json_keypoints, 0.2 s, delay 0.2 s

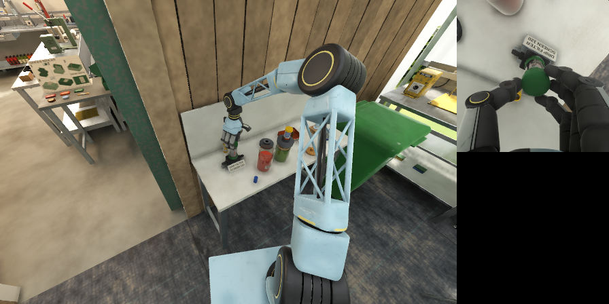R 771 59 179, 0 0 -100, -72 70 0, 45, tips 0 -30 175, 30 28 178, 0 39 178, -30 15 174. Camera 21 192 875, 69 -10 -72, -14 -99 0
{"arm": {"points": [770.2, 58.6, 298.7, 793.9, 36.3, 178.7, 747.2, 81.7, 178.7], "thumb": [0.0, -29.9, 175.4], "index": [30.3, 27.9, 177.7], "middle": [0.0, 38.5, 178.5], "ring": [-30.3, 15.2, 174.5]}}

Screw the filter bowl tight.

{"arm": {"points": [763.3, 56.1, 297.3, 764.2, 30.1, 177.5, 763.4, 80.3, 177.1], "thumb": [0.0, -4.7, 166.3], "index": [30.3, 13.7, 173.7], "middle": [0.0, 16.1, 173.4], "ring": [-30.3, 15.0, 174.5]}}
